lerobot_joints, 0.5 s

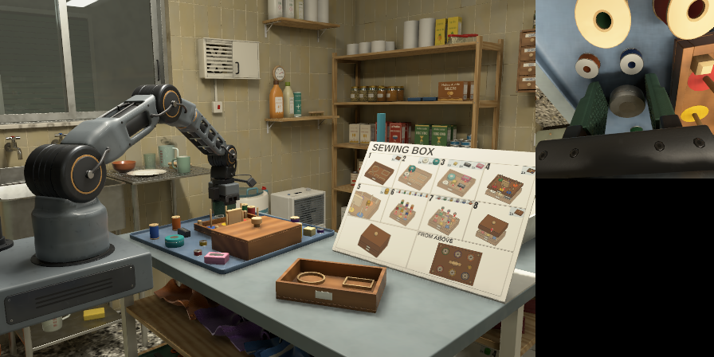R joints -23 59 66 0 55 23, 596 228 22, 0 -1 -100, 0 -100 1, 45. Torso joints 540. Base. Camera -229 -947 381, 64 75 -17, 76 -65 -2
{"j1.pos": -23.1, "j2.pos": 59.3, "j3.pos": 65.7, "j4.pos": -0.3, "j5.pos": 55.4, "j6.pos": 23.4, "grip.pos": 48, "t1.pos": 540.2, "forward.pos": 0.0, "left.pos": 0.0, "turn_left.pos": 0.0}

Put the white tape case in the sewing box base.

{"j1.pos": -22.9, "j2.pos": 56.1, "j3.pos": 66.8, "j4.pos": -0.3, "j5.pos": 57.4, "j6.pos": 23.2, "grip.pos": 38, "t1.pos": 540.3, "forward.pos": 0.1, "left.pos": 0.0, "turn_left.pos": 0.0}
